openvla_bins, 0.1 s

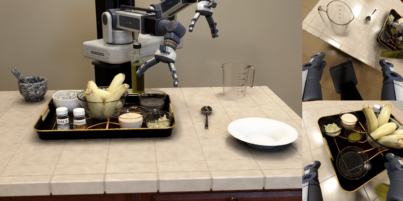R 22 -87 1567, -35 90 -25, -91 -27 30, 126, tips 0 -85 139, 12 84 141, -12 84 141. L 254 -334 1833, -5 99 -10, -86 -9 -50, 126, tips 0 75 145, 12 -74 147, -12 -74 147. Camera 576, -1 -94 -34

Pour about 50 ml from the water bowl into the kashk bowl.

126 132 132 123 143 127 255 128 128 128 128 128 128 128 128 128 128 128 128 128 128 128 255 128 128 128 128 128 128 128 128 128
